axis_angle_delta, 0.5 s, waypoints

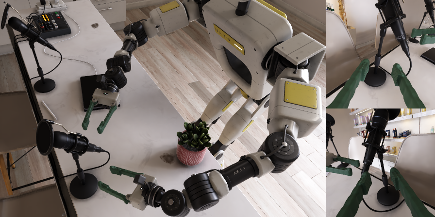R 824 101 209, 67 72 -15, 73 -68 -1, 42. L 844 300 169, 52 -81 -26, -84 -55 1, 50. Camera 960 752 979, -39 -58 -72, -87 49 7

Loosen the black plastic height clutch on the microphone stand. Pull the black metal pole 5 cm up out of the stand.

right position: 0.0 0.0 -3.4; rotation: -0.20 -0.98 0.06 0.8
left position: 0.0 0.0 -3.4; rotation: 0.53 -0.76 0.38 0.6
